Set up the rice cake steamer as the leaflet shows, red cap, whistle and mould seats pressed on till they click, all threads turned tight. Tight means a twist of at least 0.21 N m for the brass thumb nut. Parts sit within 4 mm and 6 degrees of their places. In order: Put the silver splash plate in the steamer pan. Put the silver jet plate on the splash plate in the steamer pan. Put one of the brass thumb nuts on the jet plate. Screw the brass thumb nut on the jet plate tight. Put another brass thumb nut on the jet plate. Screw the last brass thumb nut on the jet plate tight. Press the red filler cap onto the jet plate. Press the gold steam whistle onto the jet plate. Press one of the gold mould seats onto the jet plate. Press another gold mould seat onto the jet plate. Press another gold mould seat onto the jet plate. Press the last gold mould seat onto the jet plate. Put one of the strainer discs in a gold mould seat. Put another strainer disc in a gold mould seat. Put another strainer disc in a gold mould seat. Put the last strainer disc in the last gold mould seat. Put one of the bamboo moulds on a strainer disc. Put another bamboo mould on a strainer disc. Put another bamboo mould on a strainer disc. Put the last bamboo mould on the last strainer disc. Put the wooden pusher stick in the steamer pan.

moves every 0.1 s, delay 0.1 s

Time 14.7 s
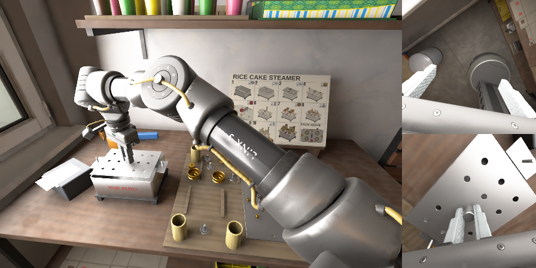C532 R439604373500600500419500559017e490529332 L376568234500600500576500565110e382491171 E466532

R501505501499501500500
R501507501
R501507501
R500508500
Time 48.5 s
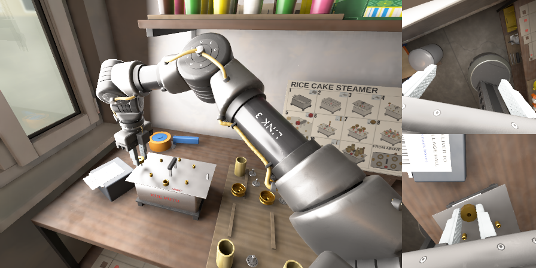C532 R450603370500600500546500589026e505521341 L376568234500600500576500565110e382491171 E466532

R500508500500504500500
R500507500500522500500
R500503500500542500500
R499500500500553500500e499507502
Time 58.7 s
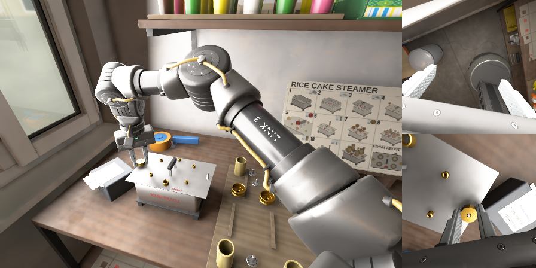C532 R450606371500600500404500474026e504527344 L376568234500600500576500565110e382491171 E466532

hold
hold
R500500500500500500512
hold
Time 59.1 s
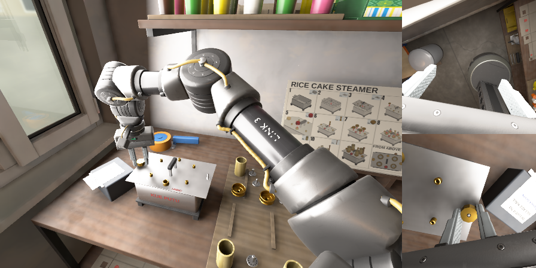C532 R450606371500600500402500479026e505528344 L376568234500600500576500565110e382491171 E466532

hold
hold
R500500500500496500500
R500500500500478500500e500493497
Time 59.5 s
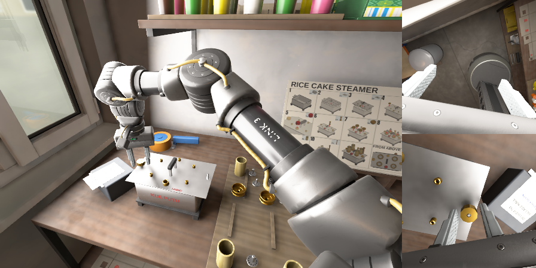C532 R450606371500600500403500477038e505528344 L376568234500600500576500565110e382491171 E466532

R500499500500457500500
R500499500500445500500
R500499500500443500500
R500500500500443500500
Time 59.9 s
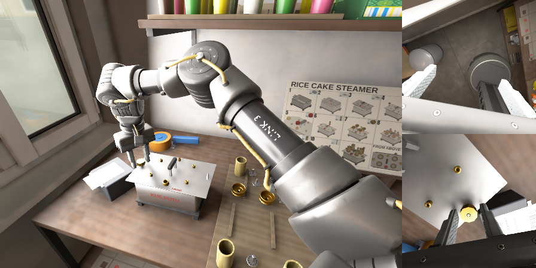C532 R450605371500600500431500427038e505524342 L376568234500600500576500565110e382491171 E466532

R500500500500443500500
R500500500500443500500e500496498
R500500500500444500500e500502501
R500500500500443500500
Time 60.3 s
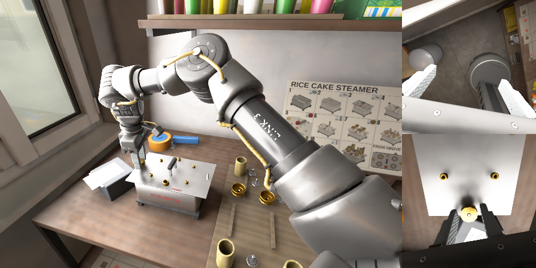C532 R450606371500600500515500401038e505522341 L376568234500600500576500565110e382491171 E466532

R501500500501443500500e501501501
R500500499501443500500
R500500500500443500500e500502501
R500499500500442500500e499501501
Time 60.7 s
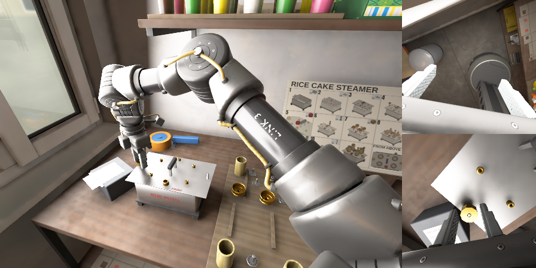C532 R450606371500600500582500442038e504521341 L376568234500600500576500565110e382491171 E466532

R500500500500443500500e501501501
R501500500501443500500e500499500
R501500500501442500500
R500499500500443500500e500500500
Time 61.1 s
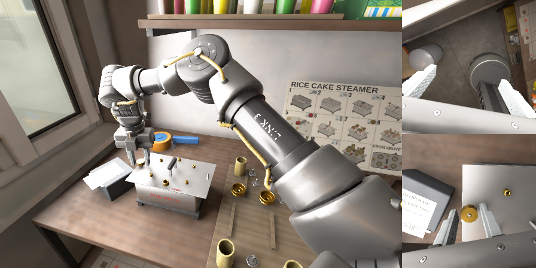C532 R450606371500600500600500510038e505522341 L376568234500600500576500565110e382491171 E466532

R500500500500443500500e499503501
R500500500500444500500e500503502
R500500500500444500500e500500500
R500500500500442500500e500499499
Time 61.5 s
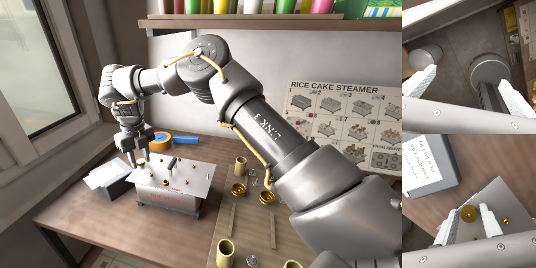C532 R450606371500600500554500584038e505522341 L376568234500600500576500565110e382491171 E466532

R500500500501443500500e500500500
R500500500501442500500e500500500
R500500500500443500500e500499500
R501500500500443500500e500500500
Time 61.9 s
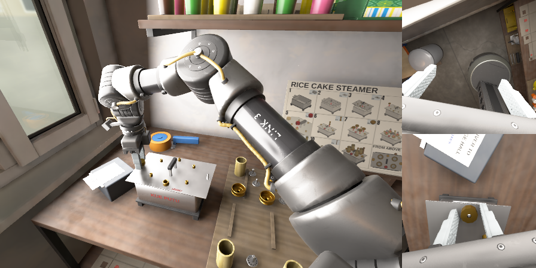C532 R450606371500600500476500597038e505521341 L376568234500600500576500565110e382491171 E466532

R500499500500443500500e500500500
R500500500500443500500
R500500500500447500500
R500500500500466500500
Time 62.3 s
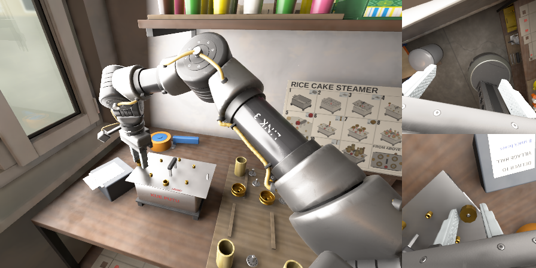C532 R449606371500600500414500551038e504520340 L376568234500600500576500565110e382491171 E466532

R501499500500486500500
hold
R500500500500500500462
R500500500
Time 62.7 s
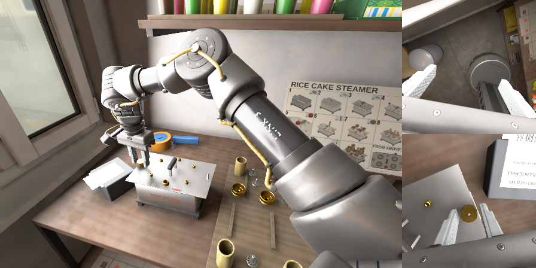C532 R450606371500600500408500540038e505519339 L376568234500600500576500565110e382491171 E466532

hold
hold
R500500500500504500500
R500500500500523500500
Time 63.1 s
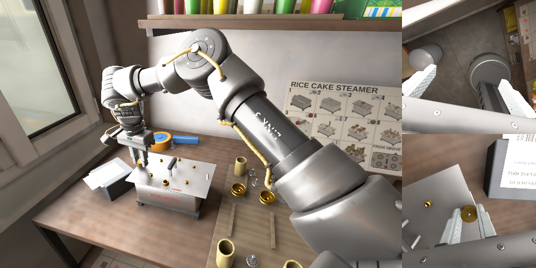C532 R450606371500600500409500542026e504519339 L376568234500600500576500565110e382491171 E466532

R500500500500543500500
R500500500500554500500
R500500500500556500500
R500500500500557500500
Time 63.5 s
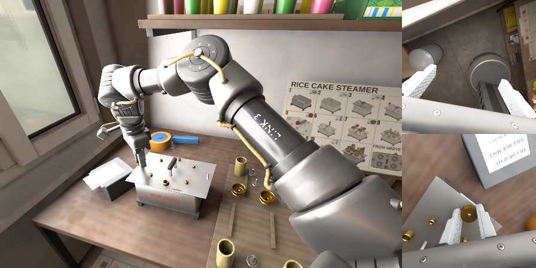C532 R450606371500600500447500585026e505522341 L376568234500600500576500565110e382491171 E466532

R500500500500558500500e500509504
R500500500500558500500e500502501
R500500500500557500500e499499499
R500500500500557500500e500500500
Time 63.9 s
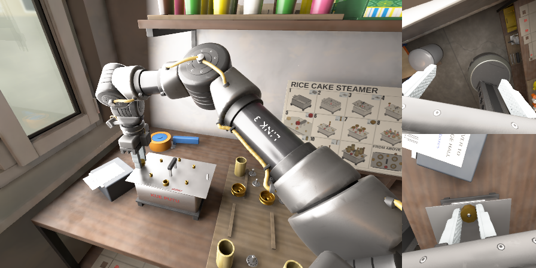C532 R450606371500600500535500594026e505525343 L376568234500600500576500565110e382491171 E466532

R500500500500557500500e500501500
R500500500500558501500e500500501
R500500500500557501500e501501501
R500500500500557500500e500501500
